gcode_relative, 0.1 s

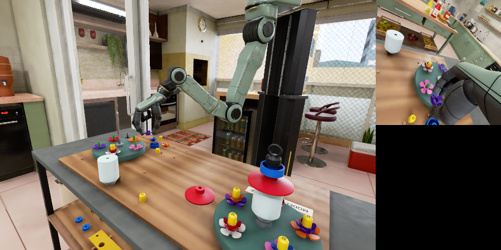R 625 54 109, -1 1 -100, 99 -12 -1, 29, tips 20 34 148, 31 82 150, 8 81 150, -14 52 68. Base. Camera 725 826 345, -33 -91 -26, -94 33 3

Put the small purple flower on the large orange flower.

G91 G1 X11.8 Y-15.0 Z1.9 A0.0 B0.0 C-2.4 S14.1
